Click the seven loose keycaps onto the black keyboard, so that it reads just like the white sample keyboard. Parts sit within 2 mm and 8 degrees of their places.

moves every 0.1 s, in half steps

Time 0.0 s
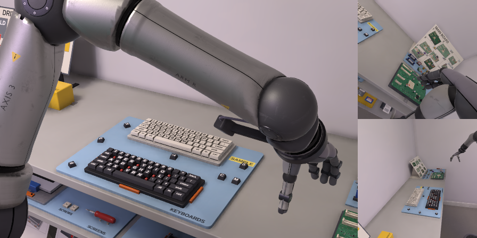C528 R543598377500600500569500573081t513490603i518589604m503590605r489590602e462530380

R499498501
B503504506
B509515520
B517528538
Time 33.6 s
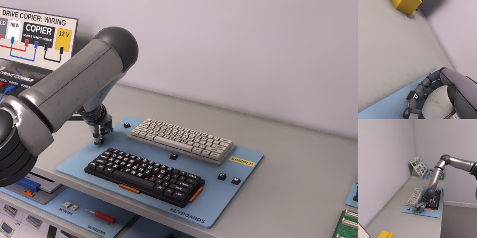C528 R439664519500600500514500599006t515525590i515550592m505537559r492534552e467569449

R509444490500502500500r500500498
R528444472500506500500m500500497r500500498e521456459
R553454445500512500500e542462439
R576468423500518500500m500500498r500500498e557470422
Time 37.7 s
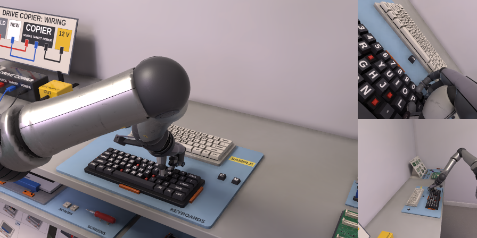C528 R490658471499600497552503586014t513520591i514556592m506537554r492535548e491565396

R494486489494500503500t501500499m500498506r500498505
R489486479493500505500m500499506r500499505
R486486471492500506500m500500505r500500504
R487492475492500506500r500500503
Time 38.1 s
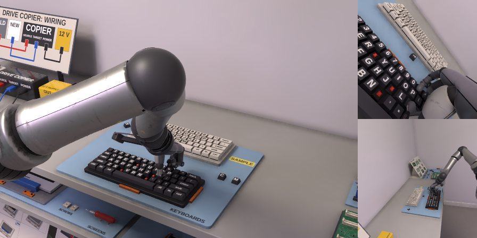C528 R489656467496600494552507585014t514521590i514558592m506536561r492534554e489561395

hold
R497498494
hold
hold
hold
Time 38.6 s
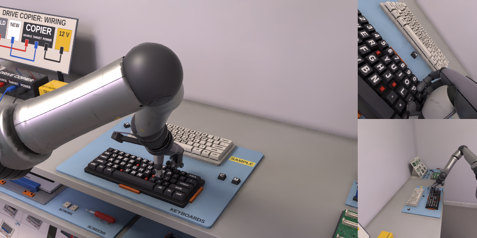C528 R488656466495600492551510585014t514521590i514558592m506536562r492534555e488559394

R499508501
R497520500
R497528500
R497528500e513530501
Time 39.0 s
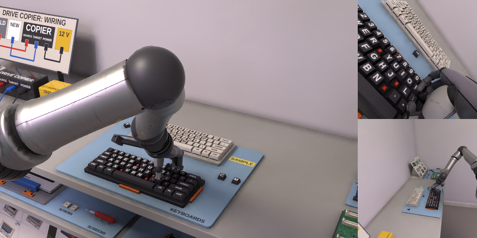C528 R488658466495600492551509585014t514521590i514557591m506536562r492534555e489561395

R499520499
hold
R497516497i499502503
hold
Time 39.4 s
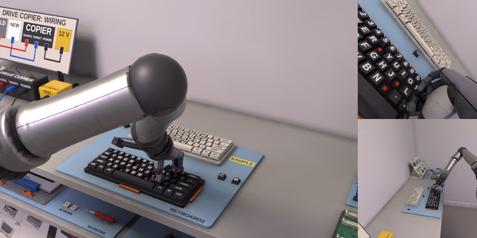C528 R489659466496600493552508585013t514521590i515556589m506536562r492534555e490564395

Ri499503504
Ri499504505
R497502497
R497480497i499505506
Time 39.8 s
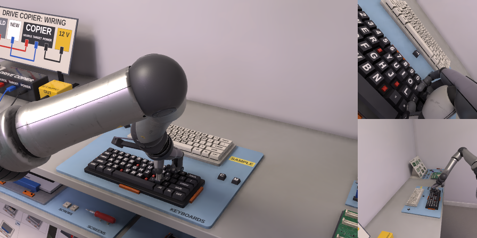C528 R488659466496600493552508585013t514521590i514557591m506536562r492534555e490564394

R510464498497500500500
R537458501503502497500
R568462502505502494500i500499499e486476482
R598474502508502494500i500498497e492486488
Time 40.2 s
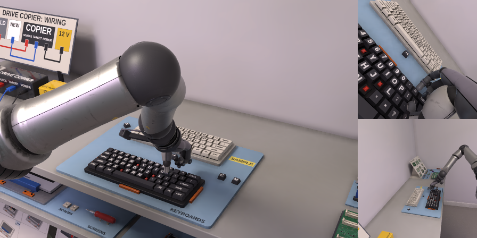C528 R495653466497600495552506585015t514521590i514560594m506536562r492534555e488558393

R616484503508502494500i500498497e496492502
R626492504510502492500i500499498e499496516
R628500505508504494500
R629508504
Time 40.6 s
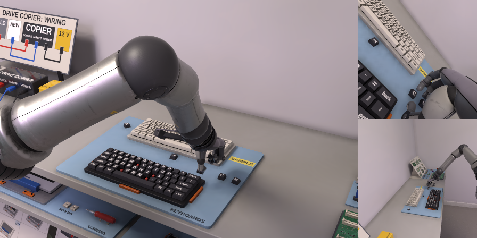C528 R516653467499600499554501584014t514521590i514558591m506536562r492534555e487557395

R615512504
R590514508
R557512509
R529508504
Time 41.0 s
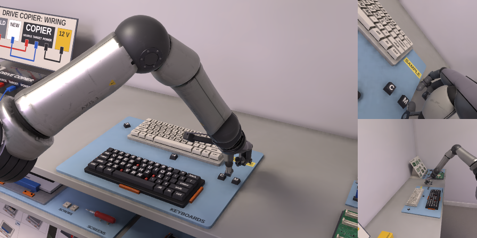C528 R531655468500600500554500584014t514521590i514558591m506536562r492534555e483555414

hold
hold
hold
hold
R497526500500502500500
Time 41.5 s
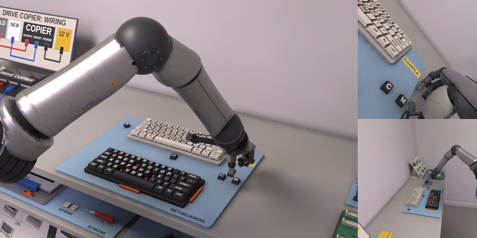C528 R532656468500600500554500584014t514521590i514558591m506536562r492534555e484556416

R497550500500504500500
R499552499
R500536497
R499516499501502499500
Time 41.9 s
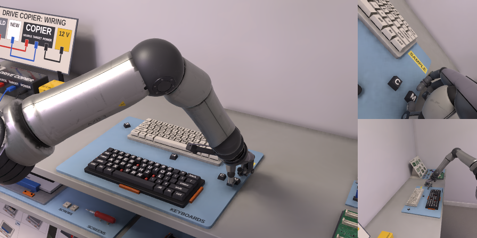C528 R532663468500600500556500583014t514521590i514558591m506536562r492534555e489564409

R497504500
hold
hold
hold
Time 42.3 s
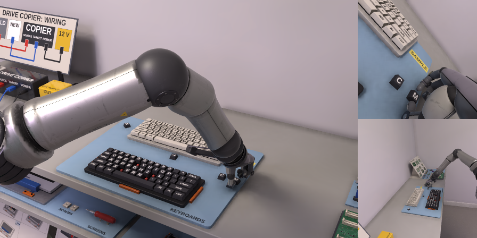C528 R532664468500600500556499583014t514521590i514558591m506536562r492534555e490566406

Rt500504500i500496500
hold
Rt500504500i500495500
Rt500503500i500495500
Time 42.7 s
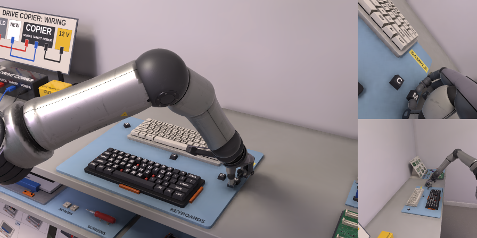C528 R532664468500600500556499583008t514524590i515554592m506536562r492534555e491566406

Ri500495500
Rt500502500i500495500
Rt500502500i501495500
Rt500499499i500498499
Rt501502498i501497497m500500498r500500499
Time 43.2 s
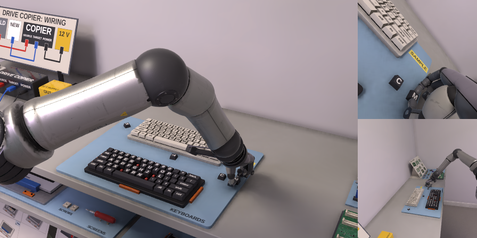C528 R532664468500600501556499583006t514525591i515550592m506536562r492534555e490566406

Rt501505497i501495496m500500497r500500497
R497494500i501496498
R496474502t500506498i501495498m500500497
R493452502m500500497r500500498
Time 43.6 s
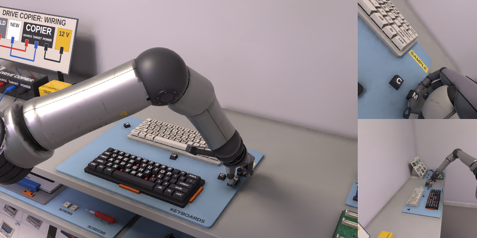C528 R532663468500600500556499583005t515525590i515550591m506536559r492534553e490565407

R473442500i501494498r500500498
R445448498500498500500m500500497r500500498e489466450
R412460496499496501500e509500398
R388472498i501494497m500500498r500500498
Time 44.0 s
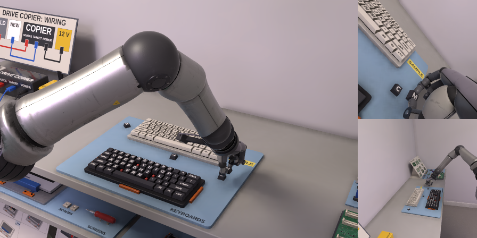C528 R525655468500600500556500583005t515525590i516550592m506537555r492534550e488558401

R371478502500494500500
R366484505t501507498i501494497m500501498r500501498
R364490504501494499500e506530454
R366496502e507528474
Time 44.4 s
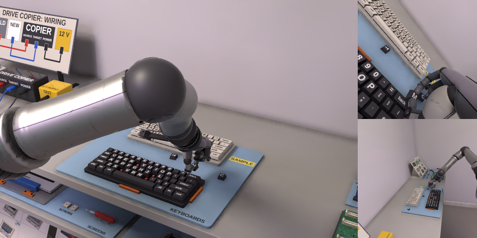C528 R503652468500600500553500585005t515526591i516549592m506537553r492534548e490563388

R367502501500496500500e510526492
R370506501500496500500r499501499e510522512
R391512501500496500500e510518525
R418516501e508514529
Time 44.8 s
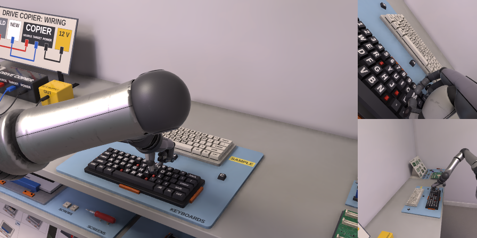C528 R482653468501600500551499586005t515526591i516549592m506538553r491535547e491567388

R453514501
R476508500
hold
hold
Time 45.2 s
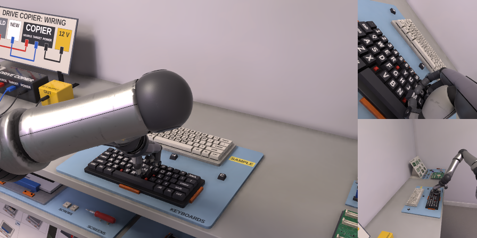C528 R476655467501600500551499586005t515526591i516549592m506538553r491536547e492568391

hold
R501508501
R501516501
R501520501
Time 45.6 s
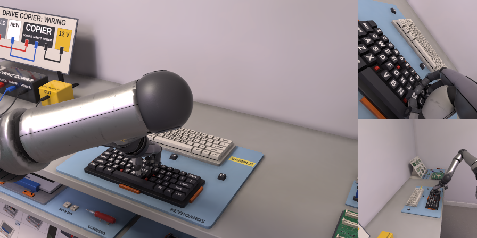C528 R477656468501600500551499586005t515526591i516549592m506538553r491536547e492569392

R500520500
hold
hold
hold
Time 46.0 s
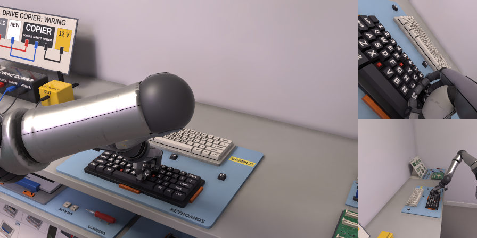C528 R477659468501600500551499586005t515526591i516549592m506538553r491536547e493570393

hold
R499500501499500501500t500505498i500496498
Rt500502499i500498499
R499498501496500502500t500499500i500501500
R499498501496500502500t500498500i500502500
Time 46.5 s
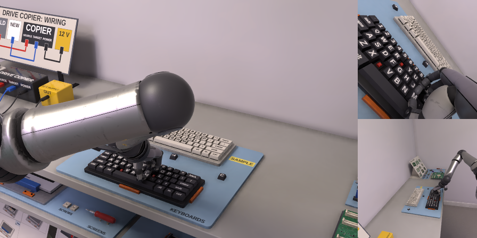C528 R477659468500600500551500586005t515526591i516549592m506538553r491536547e493570393

R499496501496500502500t500496500i500504500
R499494499496500502500t500495501i500505500
R497490494496500502500t500495500i499507500m500499504r500499504
R492486490496500502500t500498500m500499506r501498505
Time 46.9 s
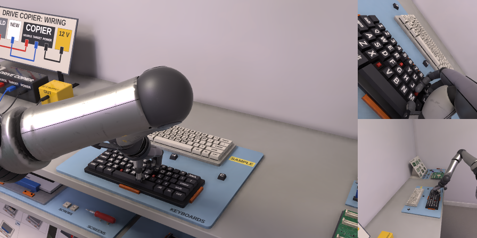C528 R477658467499600497551503586013t515521592i515555592m506537554r491535548e492568394

R486486479493500505500t500500499m500499507r501498505
R483488474489500506500m500500505r500499505
R485492478m500500503e495490487
Rm500500502
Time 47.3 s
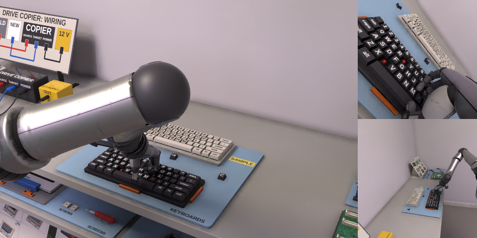C528 R475656464496600493551508586014t514521591i515558592m506536561r491533554e491565392

R496498496
hold
hold
R499510499
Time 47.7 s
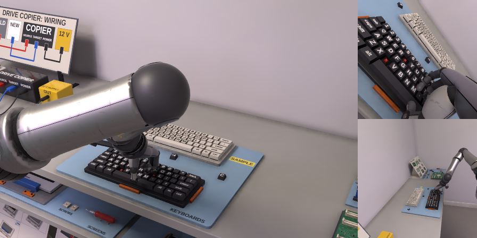C528 R474656463496600492551509586014t514521591i515558592m506536562r491533555e491566391

R499520499
R499528499
R499528501
hold
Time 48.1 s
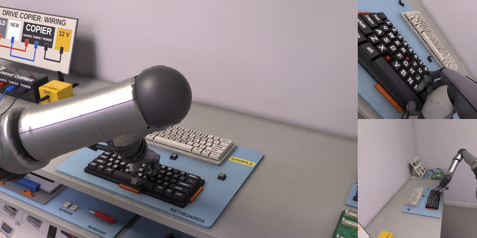C528 R475659463496600493551508586013t514521591i515557590m506536562r491533555e492567393

R497518497i499501502
hold
Ri499502504
Ri499503504
Ri499503505
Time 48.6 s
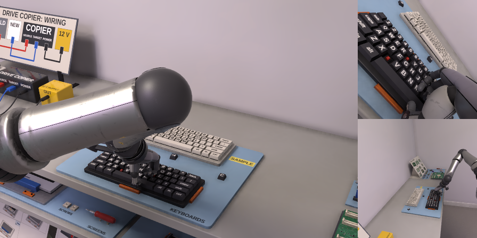C528 R475659463497600494551507586013t514521591i515556589m506536562r491533555e492568393

R497502497i499504505
R497480497
R508466500497510500500i499504505
R530460503501526499500e493486480
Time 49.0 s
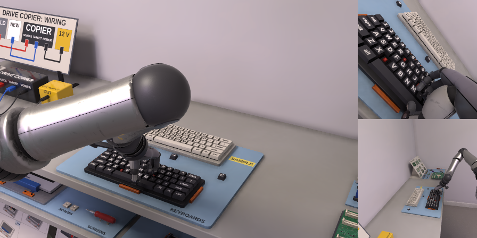C528 R475657463496600493552509585014t514521591i514560594m506536562r491533555e491566392

R553466507507548495500i500499499e498496487
R573476512507566493500i501498497e502502507
R586484516508578491500
R590490517507584490500
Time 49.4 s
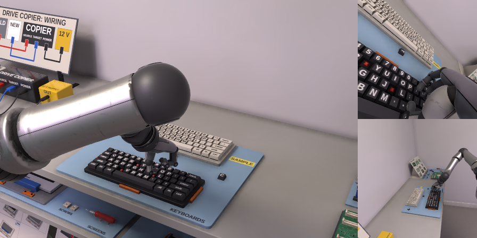C528 R488652465497600498580503559014t515521591i514558592m506536562r491533555e491566392

R591494518505584491500
R591496518503586494500
R593498520501586496500
R593500520500586497500
